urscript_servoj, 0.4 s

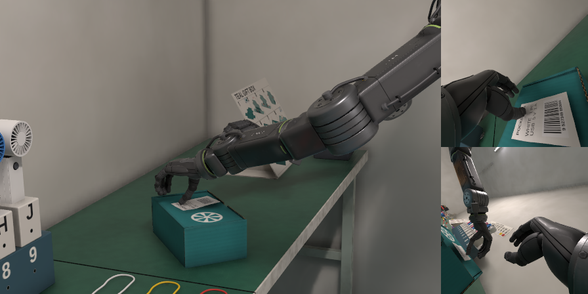R joints 31 25 -54 70 1 39 28, 572 -7 973, 59 73 -36, 6 41 91, 20, tips 13 23 104, 18 56 106, 4 55 105, -11 56 102, -23 58 91. L joints 52 37 -78 75 2 -22 70, 659 156 905, 40 -13 -91, -87 27 -42, 30, tips 13 -18 105, 18 -61 105, 4 -60 105, -11 -61 102, -23 -62 91. Torso joints 829. Base. Camera 166 1533 1369, 26 -93 -24, -96 -27 -1
servoj([0.5452, 0.4401, -0.9507, 1.2135, 0.0216, 0.6811, 0.4835]) # right
rq_move(191) # right
set_thumb([0.013, 0.023, 0.104]) # right
set_index([0.018, 0.056, 0.106]) # right
set_middle([0.004, 0.055, 0.105]) # right
set_ring([-0.011, 0.056, 0.102]) # right
set_little([-0.023, 0.058, 0.091]) # right
servoj([0.9008, 0.6373, -1.3583, 1.3084, 0.0308, -0.3909, 1.2241]) # left
rq_move(159) # left
set_thumb([0.013, -0.018, 0.105]) # left
set_index([0.018, -0.061, 0.105]) # left
set_middle([0.004, -0.060, 0.105]) # left
set_ring([-0.011, -0.061, 0.102]) # left
set_little([-0.023, -0.062, 0.091]) # left
set_torso([0.829])
set_base([0.000, 0.000, 0.0000])

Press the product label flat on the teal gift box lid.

servoj([0.5481, 0.4346, -0.9520, 1.2079, 0.0207, 0.6804, 0.4835]) # right
set_thumb([0.012, 0.023, 0.104]) # right
servoj([0.8942, 0.6335, -1.3540, 1.2996, 0.0217, -0.3851, 1.2265]) # left
rq_move(133) # left
set_thumb([0.011, -0.010, 0.105]) # left
set_base([0.000, 0.000, -0.0003])
